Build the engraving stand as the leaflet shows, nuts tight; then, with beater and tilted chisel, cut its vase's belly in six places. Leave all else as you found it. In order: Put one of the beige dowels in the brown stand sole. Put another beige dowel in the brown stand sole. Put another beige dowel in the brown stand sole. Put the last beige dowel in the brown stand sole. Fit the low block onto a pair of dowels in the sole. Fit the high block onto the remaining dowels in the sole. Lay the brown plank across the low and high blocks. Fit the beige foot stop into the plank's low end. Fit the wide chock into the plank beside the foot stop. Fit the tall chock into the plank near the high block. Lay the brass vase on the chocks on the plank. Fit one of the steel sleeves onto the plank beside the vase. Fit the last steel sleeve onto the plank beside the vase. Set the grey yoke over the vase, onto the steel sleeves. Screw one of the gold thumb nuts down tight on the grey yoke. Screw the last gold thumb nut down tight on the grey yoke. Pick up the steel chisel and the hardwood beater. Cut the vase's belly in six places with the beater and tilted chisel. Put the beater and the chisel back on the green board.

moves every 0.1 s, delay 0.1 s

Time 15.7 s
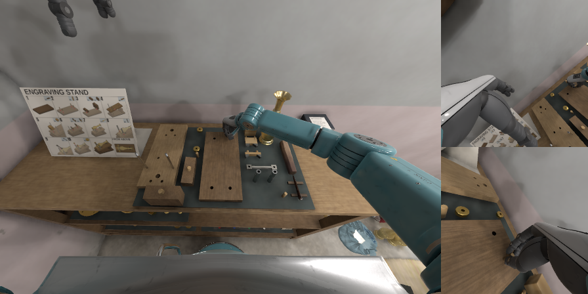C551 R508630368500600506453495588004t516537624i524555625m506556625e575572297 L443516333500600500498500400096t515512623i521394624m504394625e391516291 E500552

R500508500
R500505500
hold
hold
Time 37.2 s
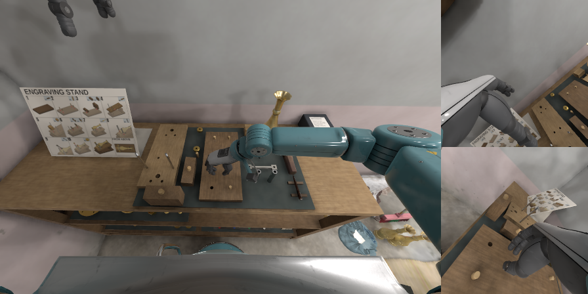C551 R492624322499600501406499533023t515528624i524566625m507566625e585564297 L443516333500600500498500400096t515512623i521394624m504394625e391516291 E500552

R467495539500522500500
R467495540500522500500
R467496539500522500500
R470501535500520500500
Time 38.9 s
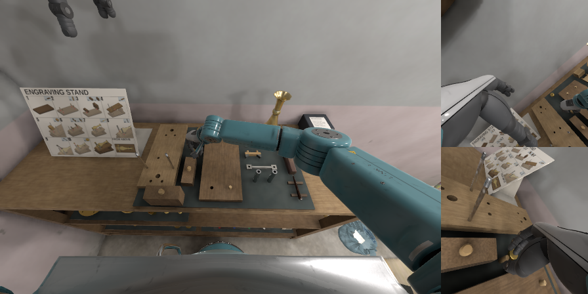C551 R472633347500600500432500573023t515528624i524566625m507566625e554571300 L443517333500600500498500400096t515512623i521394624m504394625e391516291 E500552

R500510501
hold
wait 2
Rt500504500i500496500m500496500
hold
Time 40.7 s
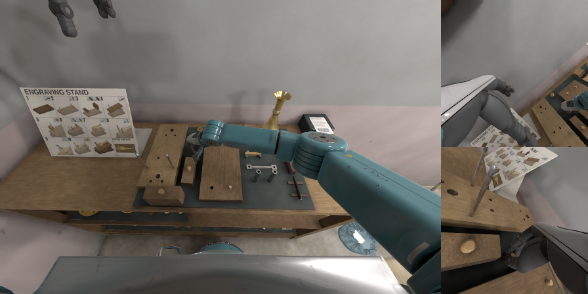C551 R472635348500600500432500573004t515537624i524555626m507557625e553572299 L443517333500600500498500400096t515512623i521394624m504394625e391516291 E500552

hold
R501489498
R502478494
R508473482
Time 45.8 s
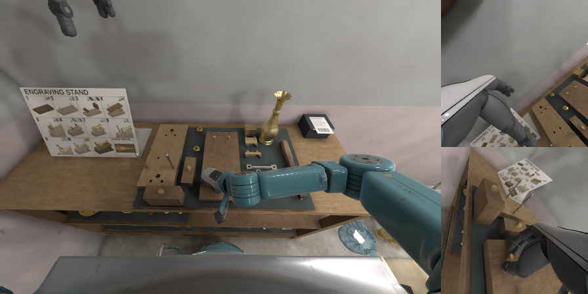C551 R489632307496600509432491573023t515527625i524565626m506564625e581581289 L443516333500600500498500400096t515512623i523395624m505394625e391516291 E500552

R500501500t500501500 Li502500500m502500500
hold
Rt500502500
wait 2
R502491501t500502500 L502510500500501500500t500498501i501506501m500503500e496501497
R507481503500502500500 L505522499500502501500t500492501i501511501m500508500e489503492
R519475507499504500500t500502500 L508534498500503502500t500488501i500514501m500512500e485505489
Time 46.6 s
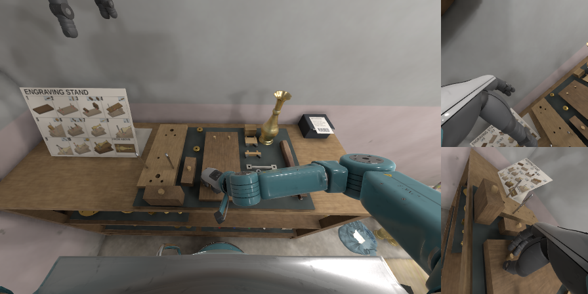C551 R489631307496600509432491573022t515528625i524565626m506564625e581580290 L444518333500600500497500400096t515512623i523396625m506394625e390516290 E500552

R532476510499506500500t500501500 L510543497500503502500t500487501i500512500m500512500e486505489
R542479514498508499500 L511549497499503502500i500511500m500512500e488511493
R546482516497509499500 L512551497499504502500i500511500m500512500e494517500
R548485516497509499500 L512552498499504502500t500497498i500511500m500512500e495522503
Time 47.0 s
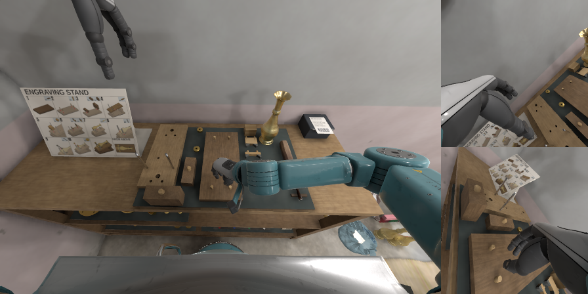C551 R504620311498600507440493580020t515530625i524565626m506564625e596571287 L448538332496600500492500400069t515496626i524414626m506411625e384521287 E500552

R548484516497509499500 L512552498500504502500t500493499i500512500m500512500e497521504
R548484515497510499500 L511552497500504503500t500490500i500507500m500512500
R548484516498510499500 L511552497500505503500t500489500i500506500m500505500
R544487514498508499500 L512552497499505502500t500489500m500505500
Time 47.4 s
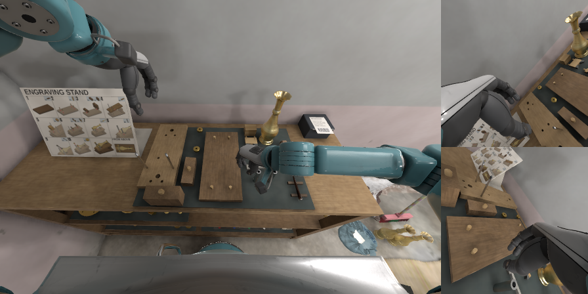C551 R525614317499600503452497588020t515530625i524565626m506564625e611562278 L453561331492600500486499401048t515489625i524427626m506426625e384531289 E500552

R538488513498507499500 L512552497499504502500t500490500
R528491510498506499500 L512552497500504502500t500492499i499506499m500507499
R519494507e509488492 L512552497500504502500t500499500i500501500m500501500
R510497504499502500500 L511552497500504503500t500497499i500502499m500502499
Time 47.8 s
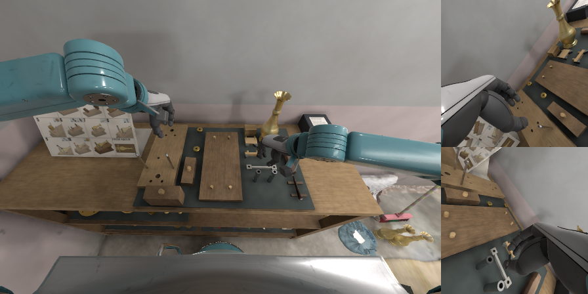C551 R539609322500600500460500592020t515530625i524565626m506564625e618555272 L458583329489599500480498402031t516477624i523432625m506431625e386542292 E500552

L511552497500504503500t500499500i500498500m500498500
L512552497500504502500i500498500
L512551497500504502500
L510548498500504502500
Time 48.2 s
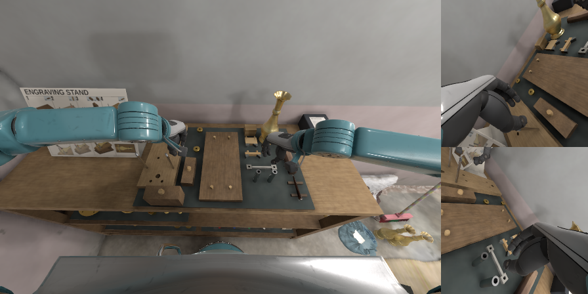C551 R541608322500600500461500592020t515530625i524565626m506564625e618555271 L463605328485599500474496403032t516476624i523430625m506430625e391554294 E500552

L507543498e509520501
L504533499500501500500
L502523500500501500500
L501512500
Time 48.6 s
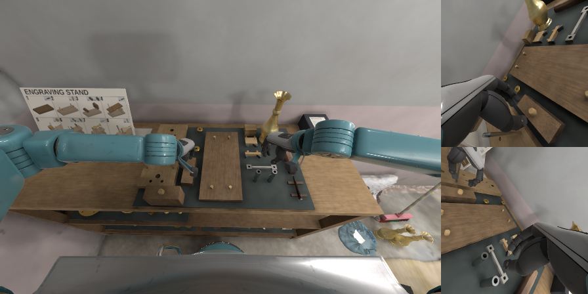C551 R541608322500600500461500592020t515530625i524565626m506564625e618555271 L465621327483599500471495404032t516476624i524430625m506430625e394561294 E500552

hold
hold
hold
hold
L499508500
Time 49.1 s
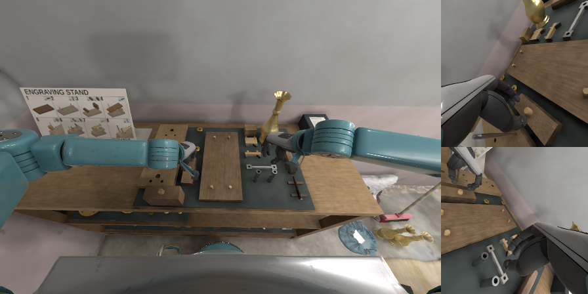C551 R541608322500600500461500592020t515530625i524565626m506564625e618555271 L465623327483599501471496404032t516476624i524430625m506430625e394561294 E500552

L500516499
L500519499
L500517500
L500510500
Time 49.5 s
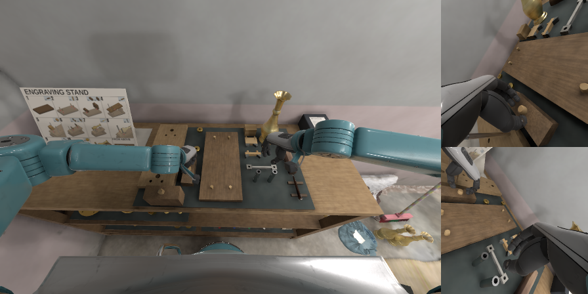C551 R541608322500600500461500592020t515530625i524565626m506564625e618555271 L465630327483599500471495404032t516476624i524430625m506430625e395565293 E500552

hold
hold
Lt500498500i500502500m500502500
Lt500496500i500504500m500504500
Li500504500
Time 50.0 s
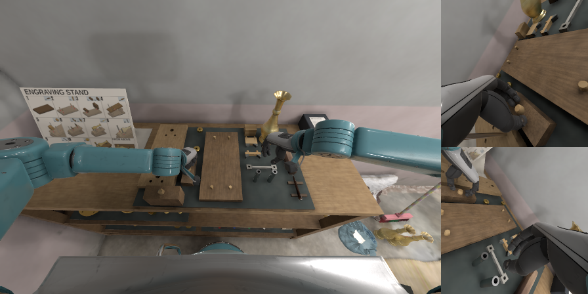C551 R541608322500600500461500592020t515530625i524565626m506564625e618555271 L465631327483599501471496404030t516475624i524431625m506431625e395566293 E500552

Lt499497500i500504500m500504500
Lt499497500i500504500m500504500
Lt500497500i500504500m500504500
Lt500497500i500504500m500504500
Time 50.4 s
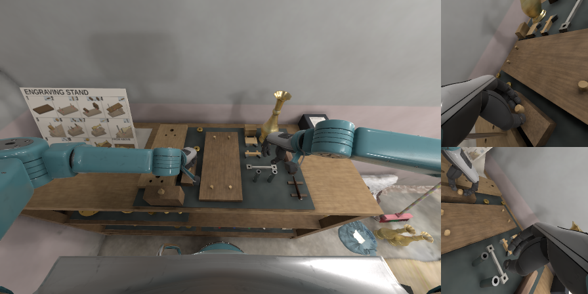C551 R541608322500600500461500592020t515530625i524565626m506564625e618555271 L465631327483599501471496404021t515471624i524436625m506436625e395566293 E500552

Lt500497500i500504500m500504500
Lt500497500i500504500m500504500
Lt500497500i500505500m500504500
Lt500499500i500499500m500504500
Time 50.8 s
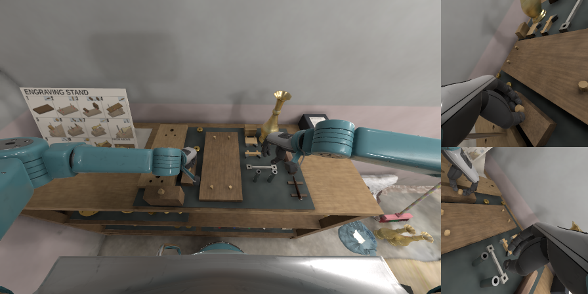C551 R541608322500600500461500592020t515530625i524565626m506564625e618555271 L465631327483599501471496404013t515468624i524440626m506441625e395566293 E500552

Li500501500m501500500
Lt500494499i499504499m500502499
Lt501489497i499507498m500504498
hold
Lt501489497i499508498m500505498
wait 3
L502489498500502500500
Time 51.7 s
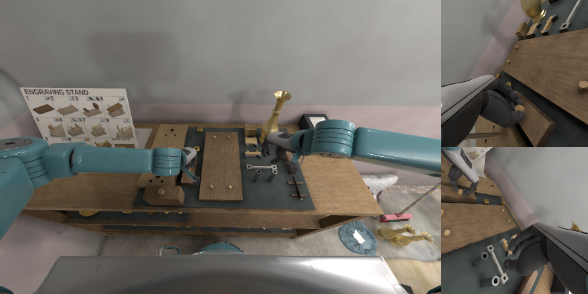C551 R541608322500600500461500592020t515530625i524565626m506564625e618555271 L465631327483599501471496404010t515467624i524441626m507442625e395566293 E500552

L504478497500506500500
L510470495501514500500t501488496i498507497m499505498e496480505
L515469491500521500500
L519474487500527500500t502487496i498508497m499506498
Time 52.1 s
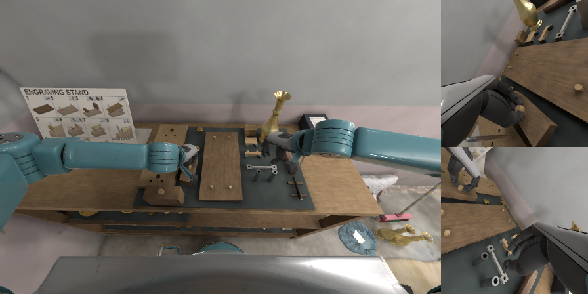C551 R541608322500600500461500592020t515530625i524565626m506564625e618555271 L468622325483598504458496410010t515467624i524441626m506442625e393558294 E500552

L521482486500529500500t502486495i498509497m500506497
L521489487500530500500t502485495
L521494487499530500500i498510497m500506497
L521498486499530500500e504488505
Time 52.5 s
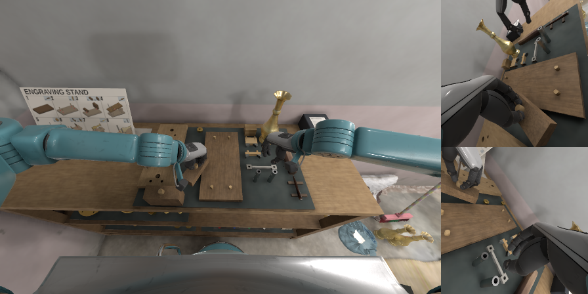C551 R541608322500600500461500592020t515530625i524565626m506564625e618555271 L477615319486598511424496435010t515466624i524441626m506443625e393554295 E500552

L521499486500530500500e506488507
L521499487500530499500e509488508
L521500487499529499500
L520500487500529500500
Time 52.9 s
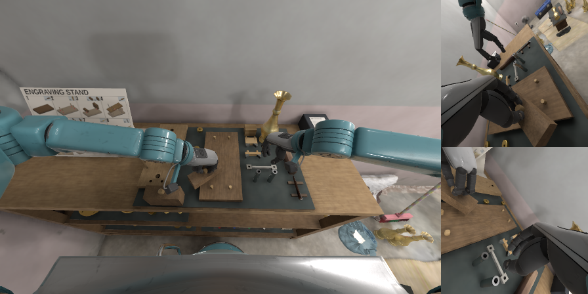C551 R541608322500600500461500592020t515530625i524565626m506564625e618555271 L486615314492598515403496474010t515466624i524441626m506443625e397549298 E500552

L520500487500530500500
L519500488500528500500
L517503490500524500500
L512509493500517500500
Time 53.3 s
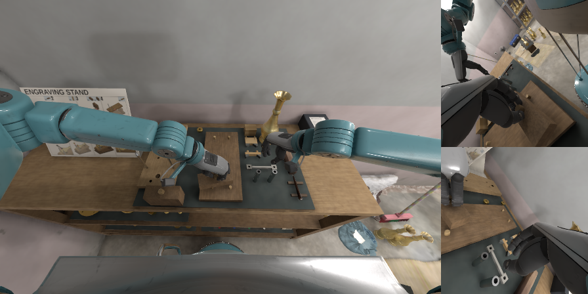C551 R541608322500600500461500592020t515530625i524565626m506564625e618555271 L493615309497598517401495511010t515466624i524441626m506443625e402545302 E500552

L507513496500510500500
L502510498
L500504499
L500500500500500499500
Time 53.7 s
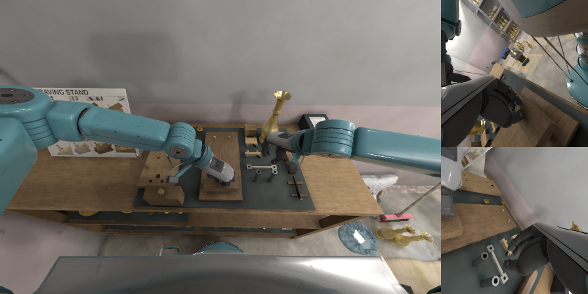C551 R541608322500600500461500592020t515530625i524565626m506564625e618555271 L497619307500598517404495528010t515466624i524441626m506443625e407546304 E500552

hold
hold
L500501500499501499500
L500502501498502498500
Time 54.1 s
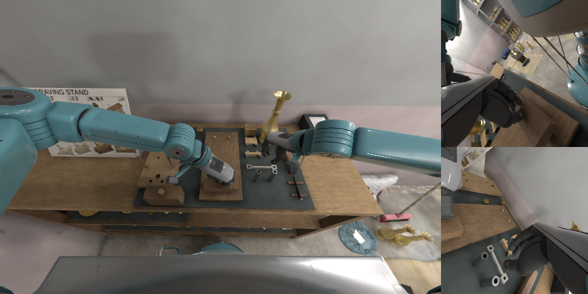C551 R541608322500600500461500592020t515530625i524565626m506564625e618555271 L497619307501599517404496528010t515466624i524441626m506443625e407547304 E500552

L500502501498501498500
L500502500
L500504499e502499501
L500506499
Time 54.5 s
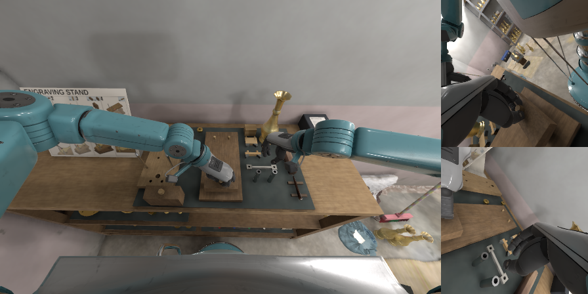C551 R541608322500600500461500592020t515530625i524565626m506564625e618555271 L497620307504599515405499530010t515466624i524441626m506443625e407548304 E500552

L500508500
L500509500
L500506500
hold
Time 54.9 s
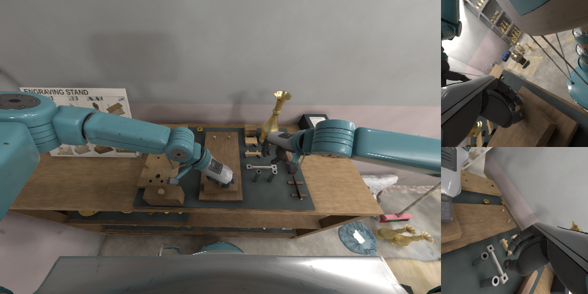C551 R541608322500600500461500592020t515530625i524565626m506564625e618555271 L497624306504599515405499530010t515466624i524441626m506443625e407549304 E500552

hold
Lt501489497i498508497m500504498
Lt500496499i499503499m500501499
Lt500501500i500499500m500499500
Lt500501500i500499500m500499500
Lt500502500i500498500m500498500
Lt500502500i500498500m500498500
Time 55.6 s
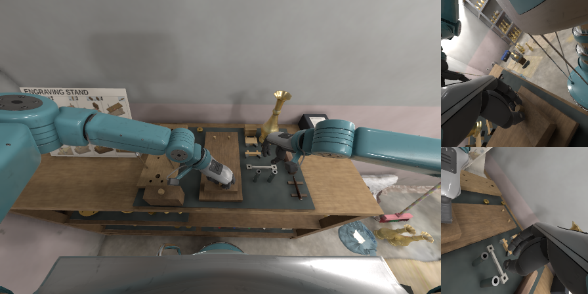C551 R541608322500600500461500592020t515530625i524565626m506564625e618555271 L497624307504599515405499530014t515469624i524438626m506440625e407549304 E500552

Lt500506500i500493500m500493500
Lt500506500i500493499m500492500
Lt500504500i500495499
hold
hold
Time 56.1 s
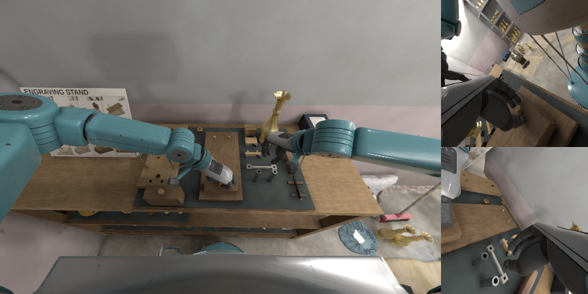C551 R541608322500600500461500592020t515530625i524565626m506564625e618555271 L497624307504599515405499530027t515474624i524432625m506432625e407549304 E500552

hold
Li500501500
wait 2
L496488499t500502500i500497500m500497500
L491477498500499500500i500497500
L477476496500497500500
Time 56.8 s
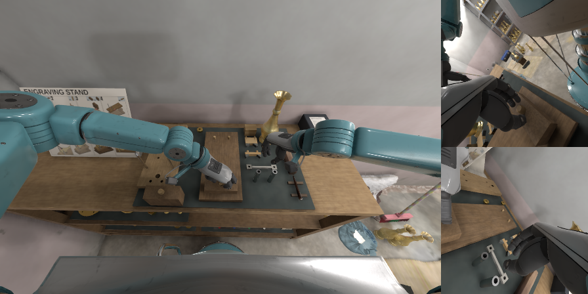C551 R541608322500600500461500592020t515530625i524565626m506564625e618555271 L495619306504599515404499529031t515476624i524430625m506430625e404546303 E500552

L464481494500494500500
L456485492500493500500
L453489491500493500500e456489467
L452490491500493500500e456490461
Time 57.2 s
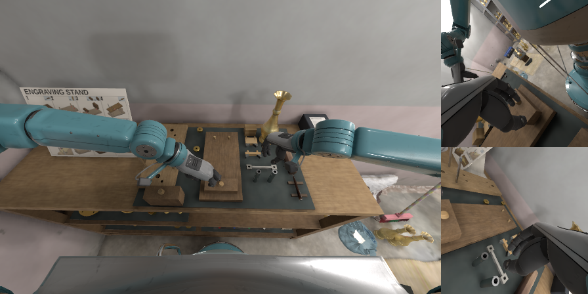C551 R541608322500600500461500592020t515530625i524565626m506564625e618555271 L478612304503599516402499520032t515476624i524430625m506429625e387542292 E500552

L452490491500493500500e458492456
L451490490500493500500e462494451
L452492491500493500500
L457496492500494500500
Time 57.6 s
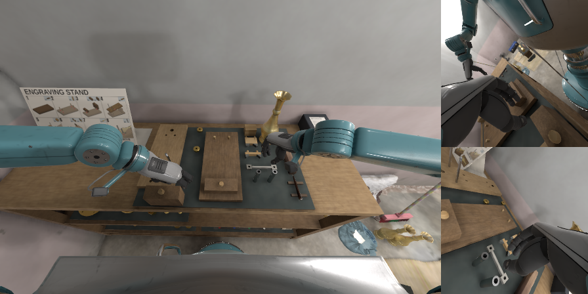C551 R541608322500600500461500592020t515530625i524565626m506564625e618555271 L457608300502599517400500509032t515476624i524430625m506429625e369539271 E500552

L464502493500495500500
L478509496
L491514499500499501500
L498510501
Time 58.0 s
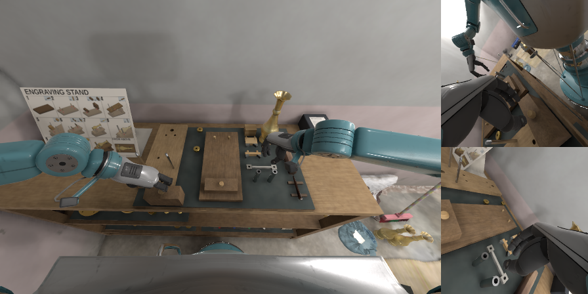C551 R541608322500600500461500592020t515530625i524565626m506564625e618555271 L447610298501598517400500505032t515476624i524430625m506429625e364541260 E500552

L499504501
hold
hold
hold
L500508500
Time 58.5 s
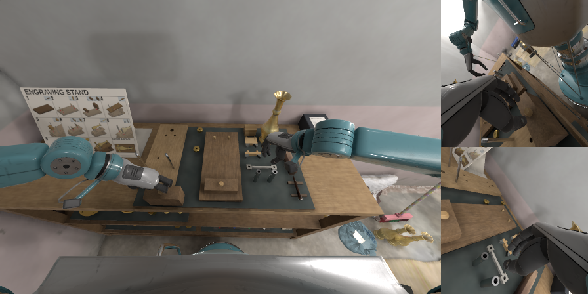C551 R541608322500600500461500592020t515530625i524565626m506564625e618555271 L447612299501598517400500505032t515476624i524430625m506429625e364541260 E500552

L500516500500499500500
L500519499
L500517499
L500510500
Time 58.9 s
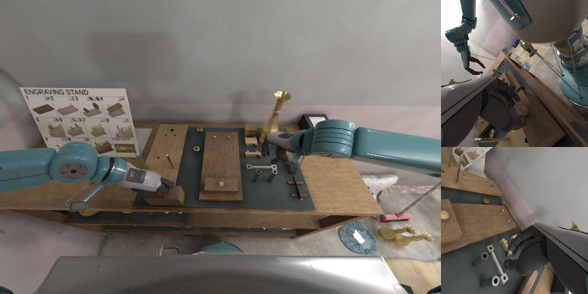C551 R541608322500600500461500592020t515530625i524565626m506564625e618555271 L447618298500599517400500504032t515476624i524430625m506429625e365543262 E500552

hold
hold
Lt500497500i500502500m500502500
Lt500495500i500505500m500504500
Lt500495500
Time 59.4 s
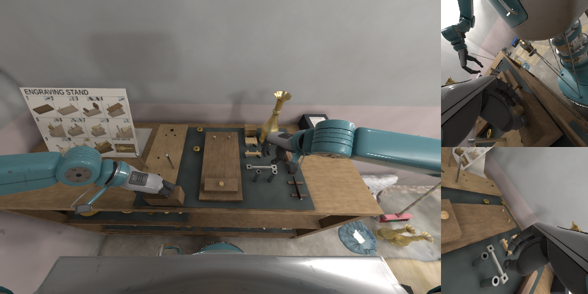C551 R541608322500600500461500592020t515530625i524565626m506564625e618555271 L447620298500598517400500504028t515474624i524431625m506431625e365544262 E500552

Lt500495500i500505500m500504500
Lt500496500i500505500m500504500
Lt500496500i500505500m500504500
Lt500496500i500505500m500504500
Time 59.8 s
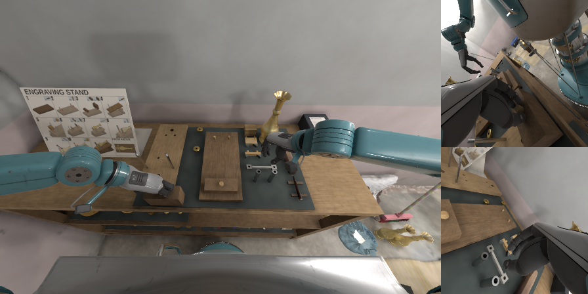C551 R541608322500600500461500592020t515530625i524565626m506564625e618555271 L447620298500598517400500504018t515469624i524437625m506435625e365544262 E500552

Lt500496500i500505500m500504500
Lt500501500i500505500m500504500
Li499500500m500504500
Lt501496499i499502499m500501500
Lt501489497i499505498m500503498
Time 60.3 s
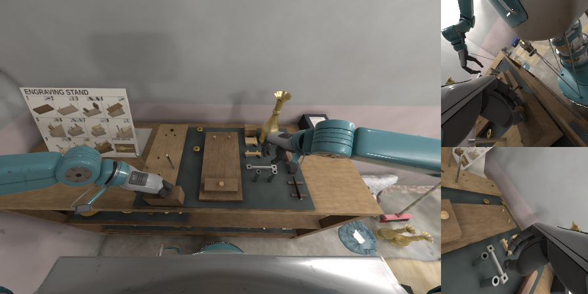C551 R541608322500600500461500592020t515530625i524565626m506564625e618555271 L447620298500598517400500504013t515468624i524441626m506440625e365544262 E500552

Lt501484495i499508497m500505497
Lt501489497i499506498m500504498
hold
Lm500504498
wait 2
L501489501
L502477503
L506465509t501489497i498506498
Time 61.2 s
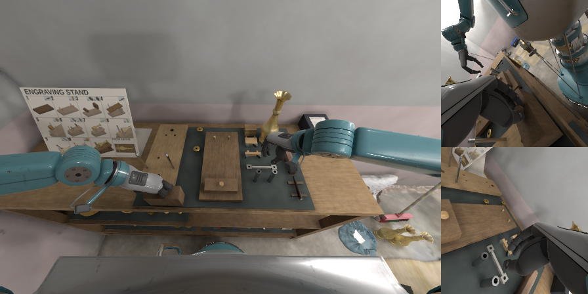C551 R541608322500600500461500592020t515530625i524565626m506564625e618555271 L447617299500598517400500504010t515466624i524442625m506440625e365543261 E500552

L511457514t501487496i498507498m500505498e504485510
L515453519t501486495i498508497m500506497e508481518
L517453523t501485495e510480522
L518454525e512480524
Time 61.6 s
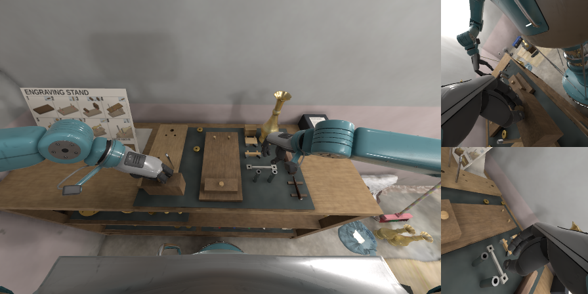C551 R541609322500600500461500592020t515530625i524565626m506564625e618555271 L452600305500598517400500504010t515466624i524442625m507440625e368536268 E500552

L519455527
L522461531
L526469536
L529479541
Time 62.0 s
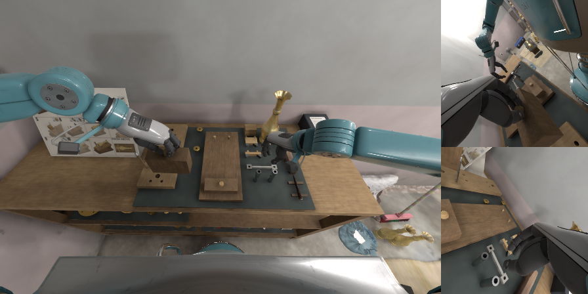C551 R541608322500600500461500592020t515530625i524565626m506564625e618554271 L459583315500599517400500504010t515465624i524442625m507440625e373529276 E500552

L531487544e534490536
L532495544e537494535
L533499544e539498532
L532505544e542505531
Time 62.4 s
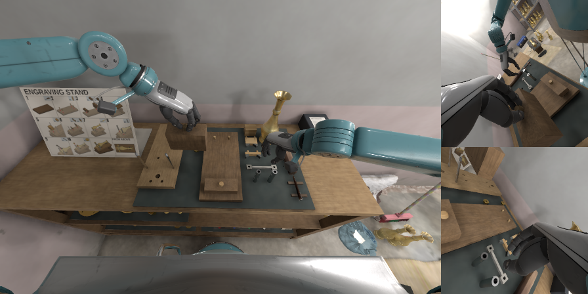C551 R541608322500600500461500592020t515530625i524565626m506564625e618555271 L475578335500599516400500504010t515465624i524442625m507440624e393525295 E500552

L531511544e543509528
L529520541
L527527538
L524535535
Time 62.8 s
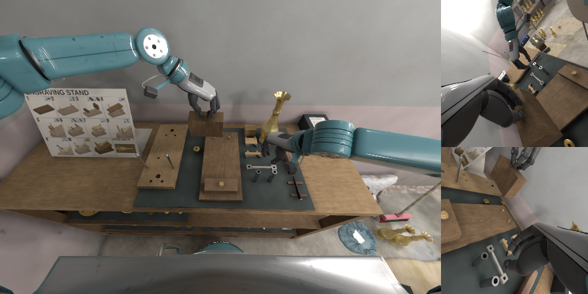C551 R541609323500600500461500592020t515530625i524565626m506564625e618555271 L487582351500599516400500504010t515465624i524442625m507440624e407529303 E500552

L521540532
L519540528
L516538523
R500500499 L510532515
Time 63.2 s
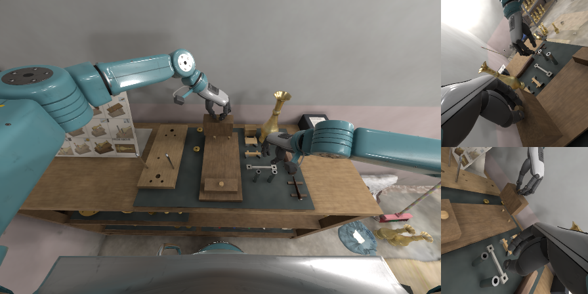C551 R541609322500600500461500592020t515530625i524565626m506564625e618555271 L498600366501599516400500504010t515465624i524442625m507440624e429545309 E500552

L503525508e515513501
L499514503
hold
hold
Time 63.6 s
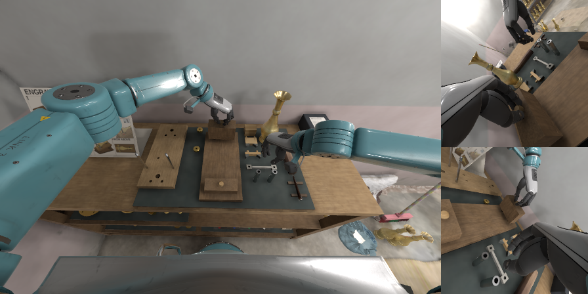C551 R541609322500600500461500592020t515530625i524565626m506564625e618555271 L500608368501599517400500504010t515465624i524442625m507440624e433548309 E500552

R500500500
hold
L500499500
hold
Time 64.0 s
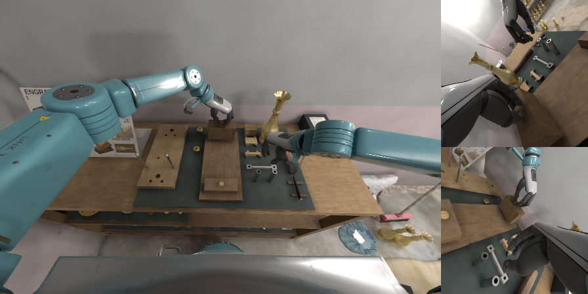C551 R541609322500600500461500592020t515530625i524565626m506564625e618555271 L499608369500599517400500504010t515465624i524442625m507440624e433548309 E500552

hold
hold
L500500500500498499500
L500501499501497498500
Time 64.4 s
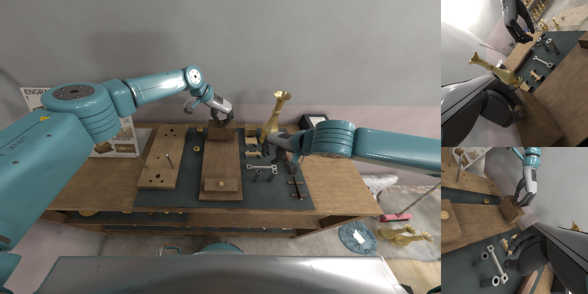C551 R541609322500600500461500592020t515530625i524565626m506564625e618555271 L500608369501598517400500503010t515465624i524442625m507440624e432548309 E500552

L499502499
L499502500
L500503500
L501505500
